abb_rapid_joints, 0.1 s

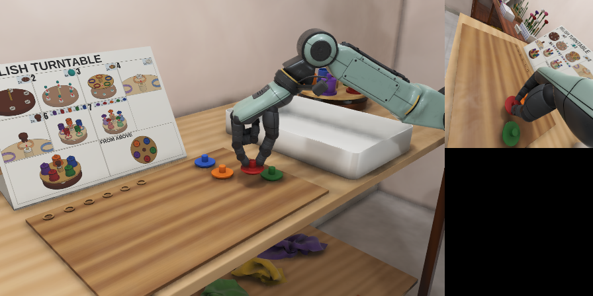R joints -46 10 110 1 -82 -1, 440 412 872, 0 0 -100, 67 74 0, 1, tips 20 42 149, 21 73 150, 8 53 81, -13 50 71. Torso joints 645. Base. Camera -123 1044 1245, 67 -64 -38, -69 -72 -1
MoveAbsJ [-46.4,10.0,109.6,1.0,-82.5,-1.3], vmax, fine, tool0;
g_MoveTo 1.2;
Set_thumb [19.8,42.5,148.6];
Set_index [21.4,73.0,149.6];
Set_middle [8.0,52.6,80.6];
Set_ring [-13.3,50.2,70.7];
Set_torso [645.1];
Set_base [0.0,0.0,0.0];

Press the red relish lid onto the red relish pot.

MoveAbsJ [-42.9,7.8,115.0,0.0,-86.1,0.1], vmax, fine, tool0;
g_MoveTo 0.0;
Set_thumb [20.1,46.9,147.3];
Set_index [22.0,68.4,148.3];
Set_middle [8.0,52.6,80.4];
Set_ring [-13.3,50.2,70.6];
